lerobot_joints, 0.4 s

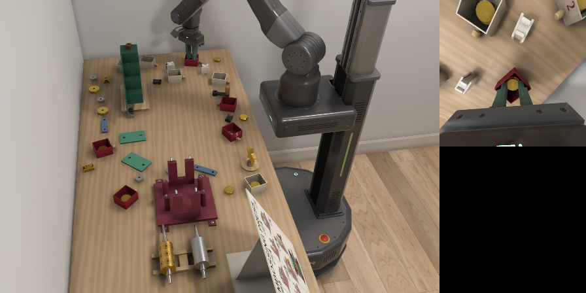R joints 45 56 81 0 43 -82, 393 -427 30, 0 0 -100, 61 -80 0, 22. Torso joints 487. Base. Camera 628 1318 1097, -15 -73 -67, -98 19 2
{"j1.pos": 45.1, "j2.pos": 55.6, "j3.pos": 81.4, "j4.pos": -0.2, "j5.pos": 42.9, "j6.pos": -82.2, "grip.pos": 20, "t1.pos": 487.5, "forward.pos": 0.0, "left.pos": 0.0, "turn_left.pos": 0.0}

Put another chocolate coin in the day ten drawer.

{"j1.pos": 46.4, "j2.pos": 50.7, "j3.pos": 83.3, "j4.pos": -0.2, "j5.pos": 46.0, "j6.pos": -82.1, "grip.pos": 20, "t1.pos": 487.4, "forward.pos": 0.0, "left.pos": 0.2, "turn_left.pos": 0.0}
